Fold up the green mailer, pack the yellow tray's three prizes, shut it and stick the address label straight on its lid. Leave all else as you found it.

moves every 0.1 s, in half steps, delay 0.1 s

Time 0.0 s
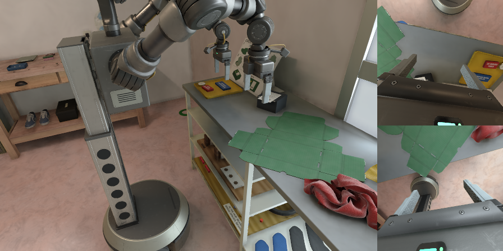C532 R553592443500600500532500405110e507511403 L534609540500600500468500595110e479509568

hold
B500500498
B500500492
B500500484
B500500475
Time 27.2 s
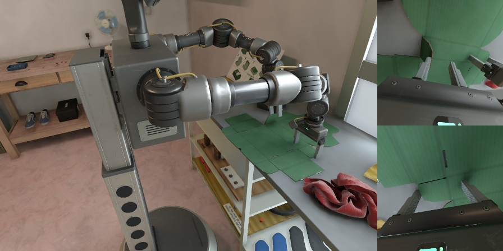C532 R613663452499600503460497592100e575570409 L593647496511596476538473411045e535558542

L508556487489500495500
L505540491
R500506498 L503530495498500498500
L502520498
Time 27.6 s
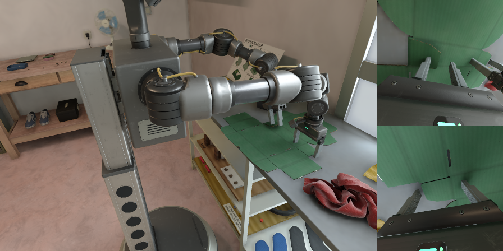C532 R613663453499600503460497591100e575570409 L594658494513594469538466414046e534568543

L500518500
hold
hold
R495502509500500502500
R492500517503502504500
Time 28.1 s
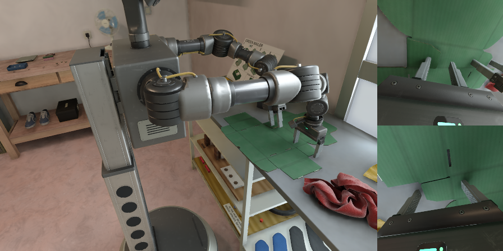C532 R613663453500600503460497591100e575570409 L595659494514594469538466414045e534569543

R489502524
R493502521500500500500
R494500517496500499500
R496496515494500497500
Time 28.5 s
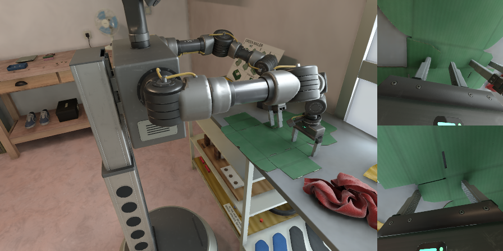C532 R611663455499600503461497592101e575570411 L594659494514594470538467414046e535569543

R496492515491498495500
R497488519489498495500 L502516498
R495478521498498500500
R494468527509498505500
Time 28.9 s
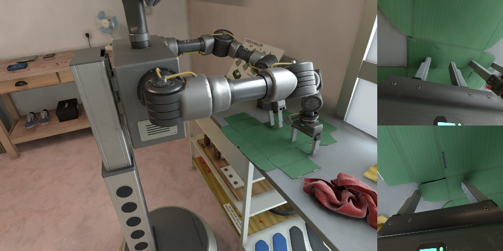C532 R611662455502600495461505592101e573569416 L594659494514594470538467413046e535569543

R490458532519498509500
R489454538526498511483
R487458538528498512500
R487466538524498511467
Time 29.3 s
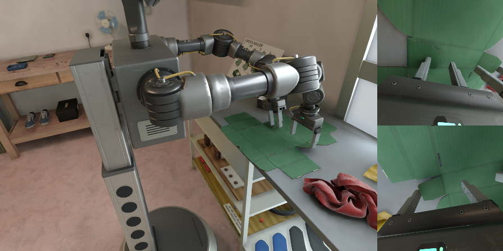C532 R610653458499600502461498592101e574564412 L594659494514594470537467413046e535569543

R486482542521498509500
R483498549519498509467 L501516494
R481516551522498511500
R484530547524498511490
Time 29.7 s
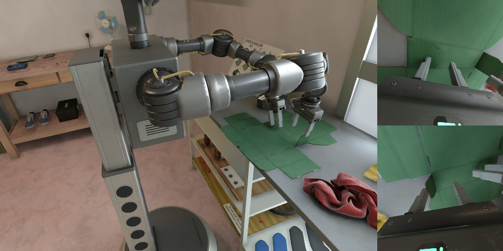C532 R607645464495599514461485591055e575560408 L594659495515594470537467413046e535569543

R487546536524498511500
R492556527522500511500
R496568515515500508500
R498560514511500505500
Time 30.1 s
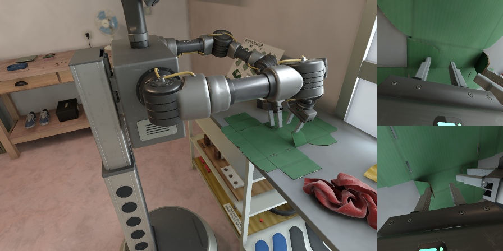C532 R603650472488596527462471588045e576567406 L594659494515594469537466414045e534569543

R499540510
R501526506
R504514501
R504508499
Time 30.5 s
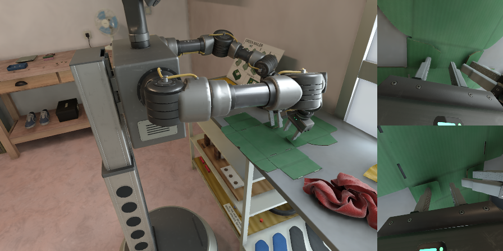C532 R603658474487594531463466586045e575573406 L595659494514594469538466414045e535569543

hold
hold
R505486493498500498510 L497500508500500502507
R505466481494500497515 L492482517502500502515
R495450452487500496500 L478462527506500503500
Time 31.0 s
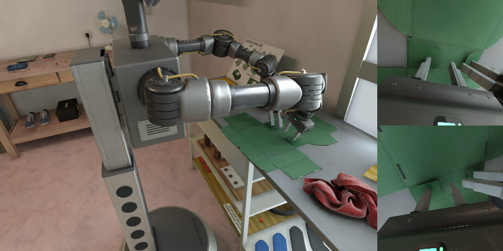C532 R603658474487594531462466586045e576573406 L594659494514594469538467414046e535569543

R475450423481500493517e513444436 L458446534511500505509
R448466402479500491500 L430450536515500506500e481438537
R429486395479500491515 L407466531519502507513e477446541
R415506397481500493500 L392490521519502509500e479466537
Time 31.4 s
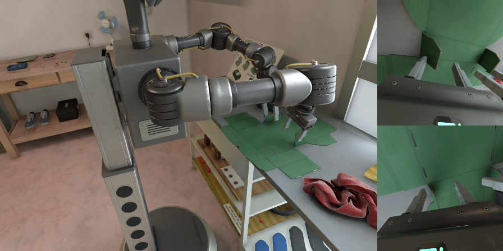C532 R599650461492598521461478590071e578563394 L587651500511596476539473412063e532560550

R410518405483500494510 L384506510517500510513e484484528
R404530418485500496500 L381518502515500508500e489494520
R404538432487500496505 L382522494515500506507e495500509
R416538449490500497500 L391528485511500507500e503510494
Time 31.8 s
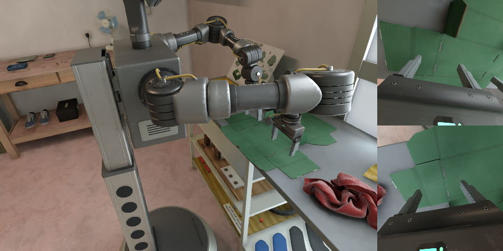C532 R582652442497600509461490591095e578563379 L565651503506599488539486409089e528555556

R435532465 L402534477509500507504
R463520483496500501500 L420534475507500505500
R485510494 L441528480
L466518489502500502500
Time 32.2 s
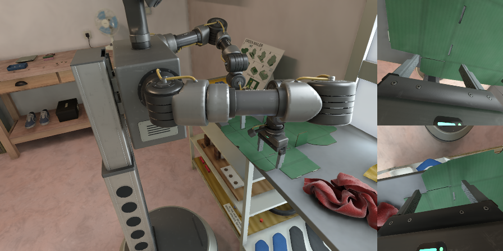C532 R569658434499600505461495592100e577567376 L545656499503600494540494408100e529558555

L485508496
hold
hold
hold
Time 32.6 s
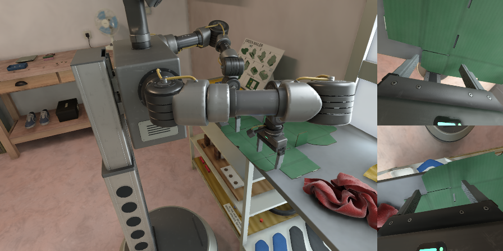C532 R568659434498600504461496592100e577567376 L541659498502600496540495408100e530560553

R494508503 L499510504500502500500
R491518505500502500500 L497518508
R491524505 L497524506500502500500
R497524505 L498522502
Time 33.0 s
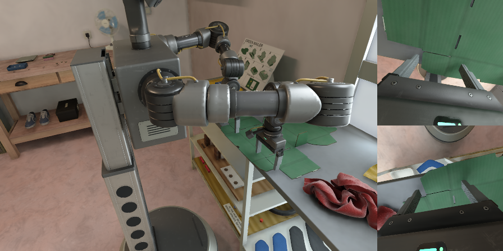C532 R567661435498600504461496592100e577568377 L540661499502600496539495408100e530561554

R497516506 L501516494
R496508513 L504510487502500502500
R492504517 L506506485
R493502519500500500500 L505506489502500500500
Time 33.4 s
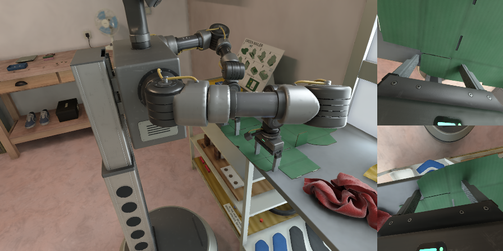C532 R566663436499600503461496592100e578571379 L541663498501600497539497408101e531563552

R494500517498500498500e502488530 L503506494
R496494515494500499500e503478538
R496492515492500497500e502472546
R494488515492500497500
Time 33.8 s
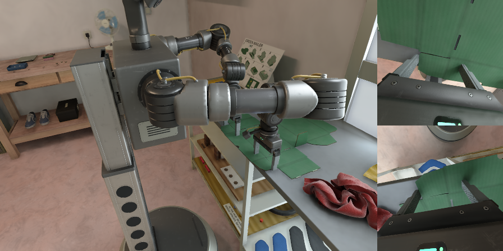C532 R566663437500600498462502592101e578568384 L541663497501600498539498408100e531564551

R494478517
R493466521508498503500e499470496
R490454528521498507500e499472464
R488450532530498510482e498478442
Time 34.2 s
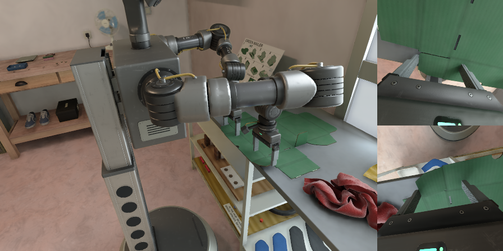C532 R565658438501600496462504592101e578563389 L541663498501600498539498408100e531563551

R488456532528498510500
R488464532524500511467
R485478538521500509500
R482494547524498511472
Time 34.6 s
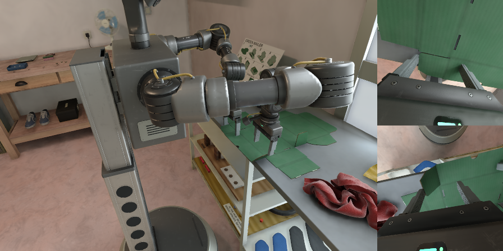C532 R564648442497600509462490592073e577558381 L541663498502600498539498408100e531563551

R481512549524498511500
R484528545524498511492 L503506492498500502500
R487546536524500511500
R490558528521500509500 L501506494
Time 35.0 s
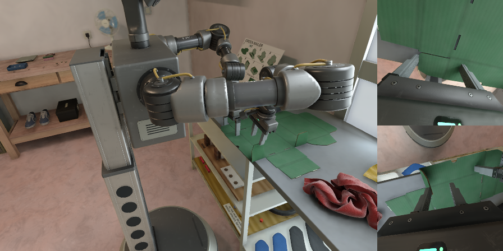C532 R560646452491597522462476590045e578559379 L541663497502600498539497408101e531564550

R492566515517500508500
R494552515
R497540506506500501500
R500528502
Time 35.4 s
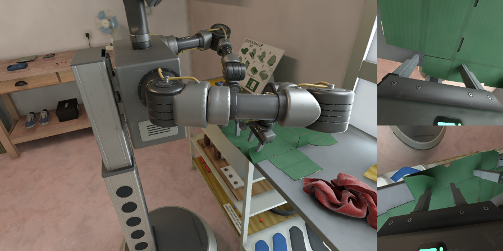C532 R558657455487594531464467587046e577571376 L541663497501600498539497408101e531564551

R502520500
R502516498
R502516500
hold
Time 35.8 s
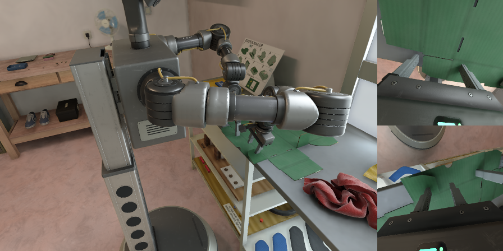C532 R558659455487594532464466587046e577574376 L541663497501600498539497408101e532564550

hold
L501502490498498500500
L503500481496498499500
L507502477496498501500
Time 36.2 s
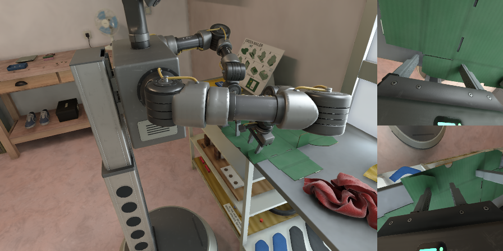C532 R558659455487594531463466587046e577574376 L541663496502600497539497408101e532564550

L509502479
L508500485502500502500
R500516500 L506496487506500503500
L507492489511500505500
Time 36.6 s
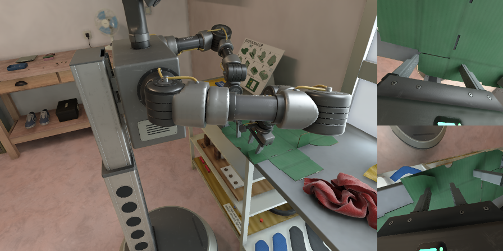C532 R559659455488594531463467587046e577574376 L542663494500600499540499408101e533564547

L507486489511500505500
L508476485502500502500
L509466481492500497500
L513456474481500491500
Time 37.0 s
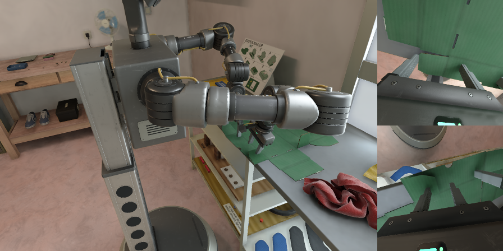C532 R559659454488595530463467587046e577574376 L542660493498600505540505408101e535561541

L516450470474500487483
L516454468474500489500
L517464465477500491471e484484532
L521482459479500493500
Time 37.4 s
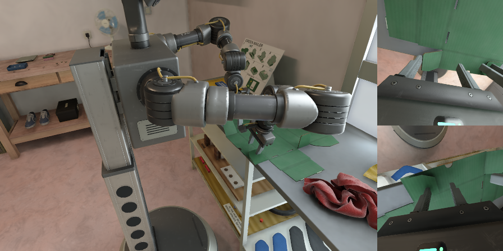C532 R559659454489595530463468587047e577573376 L543650490503600493540493409079e532556548

L523496448477500491481
L523512450477500491500
L522528455475500491492
L517546463475500491500
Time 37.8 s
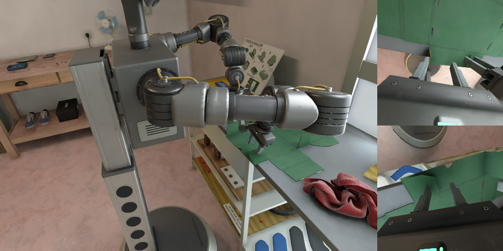C532 R559659454489595530463468587046e577573376 L547645481508598482539480410046e531553549

L513560474479500491500
L507570489485500494500
R502516500 L511560488489500495500
L507540493
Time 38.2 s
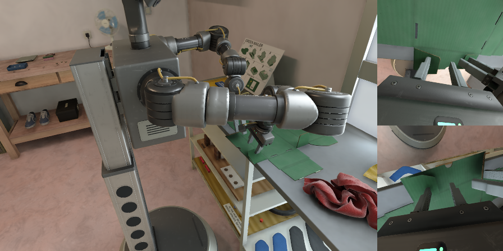C532 R558659455488594531463467587046e577574376 L549655476513594470538467413046e531565553

L503524495
L502512500
hold
hold
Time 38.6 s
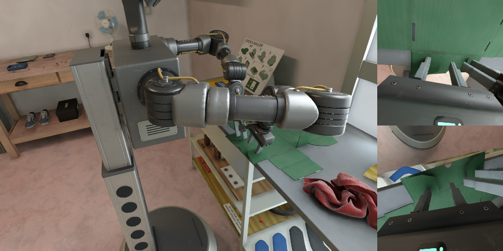C532 R558659455487594531463466587046e577574376 L549659475514594469537466414046e530571553

R503498494500500500507 L501486506502500502509
R510480484496498501514 L500466516505500503514e500460502
R527460474492498497500e501452490 L510452543511500505500e495440509
R544446470489500495500e501438494 L518452570517500508507e489434520
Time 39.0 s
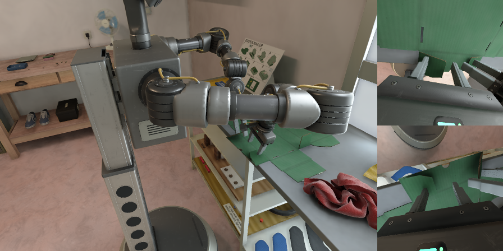C532 R560657453487595529463468587060e577572376 L550655477513595471538468413060e530567553

R561450473483512496500 L519468594519500509500e483448525
R569468484480528499505 L513492607519500509507e478466533
R554486511480554505500 L505516612517500508500e474488544
R533496534485576508503 L500526615515500506506e470498549
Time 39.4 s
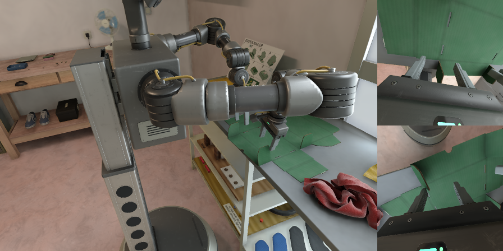C532 R571649449492598519474479594065e577562377 L553650496507598483539482410070e527557558

R513500549487588510500 L493532610513500506500
R507502550487590512503 L492530606513500504504
R507510548487590512500 L492526592511500505500
R506520546489590512503e498520559 L496522573508500503500e483506521
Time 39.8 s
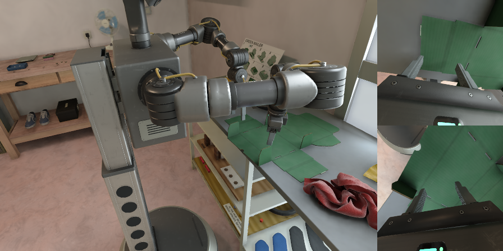C532 R575649458494599514532488594071e578562388 L552656517503600492540491409080e521558568

R504532542491592511500e496514557 L498514543506500501500e491498509
R499542538493590509500e497522551 Le497498505
R498542531493578507500e494532543
R497536525495560507500e494534533
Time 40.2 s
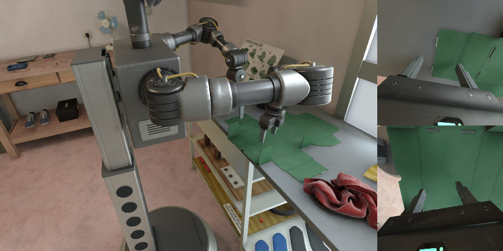C532 R575655466495599512581497559074e577566399 L551658525502600495540494408080e518558571

R498520514499536504500
R499508506500514500503
R500500500
hold
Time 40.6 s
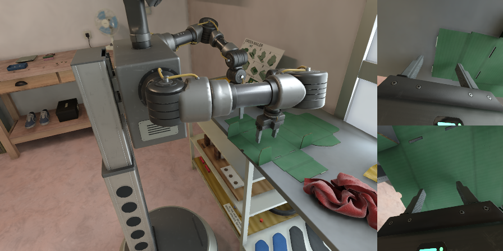C532 R575659468495599511592500540077e576570403 L551658525502600495540495408080e518558571

R500500498500500500500
R500500500 L500500500
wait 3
R503504495500498500500 L501510492500498500500
R509510491500496500500 L504518485500496500500
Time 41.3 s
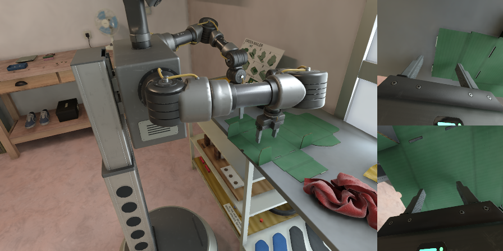C532 R575659468495599511592500540077e576570403 L551658525502600495540495408080e518558571

R514518486500496500500 L505526481500496502500
R516522486500496500500 L507524481500496500500
R511524490500496500500 L507518479500496500500
R503522495 L507510481
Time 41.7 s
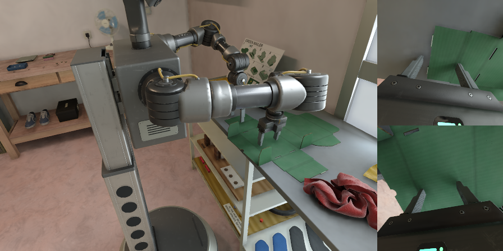C532 R577662466495599511591500542077e576572402 L552662522502600495542495409080e521562568

R500520500 L509504479
R500524498 L509502481
R500526498 L508498485496500499500
L507490491492500497500
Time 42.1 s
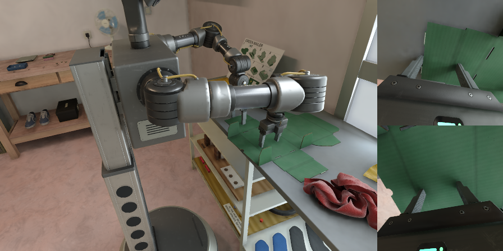C532 R578663466495599511590500543077e576573402 L553663518502600496543496410081e523563565

L507474491483500492500
L509458489472500488500
L512440482459500481500
L515430474451500479494
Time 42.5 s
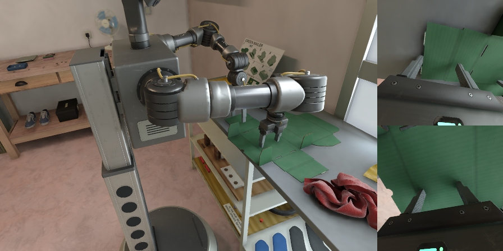C532 R578663466495599510590500543077e576573402 L553659518506599488543486411081e519562571

L520444467453500478500
L523470459459502481493
L523504459470502488500
L525530458479502491500
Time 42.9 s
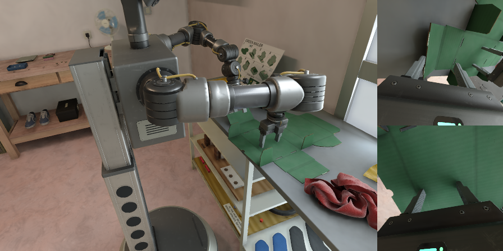C532 R578663465496599509590500543077e576573402 L555648515519591462539458418071e505563584

L523548461483500494500
L523548459485500494494e511542490
R510506497500502502500 L504492512502500502500e497488505
R504506499500500502500 L500474516
